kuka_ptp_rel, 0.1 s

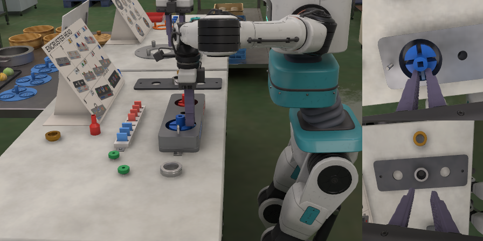R joints 95 56 -79 99 -85 105 -33, 461 -300 173, 0 0 -100, -98 22 0, 35. L joints 104 44 -108 121 94 -78 76, 374 165 64, 0 0 -100, 1 -100 0, 15. Torso joints 361. Base. Camera 249 1441 633, 11 -91 -41, -99 -10 -4

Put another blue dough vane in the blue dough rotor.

L: PTP_REL {A1 0.87, A2 0.11, A3 0.84, A4 -0.14, A5 1.30, A6 -0.98, A7 -0.34}
